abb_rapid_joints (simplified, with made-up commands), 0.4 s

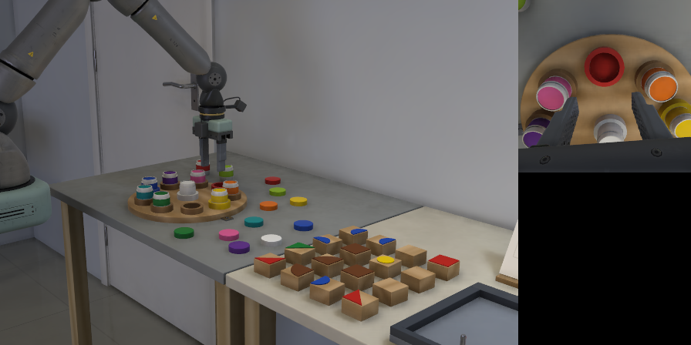R joints 13 35 -8 102 6 44 -23, 533 -167 90, 0 0 -100, 0 -100 0, 58. Torso joints 526. Camera -478 -1511 522, 63 73 -26, 75 -66 0
MoveAbsJ [12.9,34.6,-7.5,102.1,5.9,43.8,-23.5], v10, fine, tool0;
g_MoveTo 57.7;
Set_torso [525.7];

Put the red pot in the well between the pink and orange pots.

MoveAbsJ [3.4,37.8,-6.9,95.9,5.7,46.7,-12.8], v300, fine, tool0;
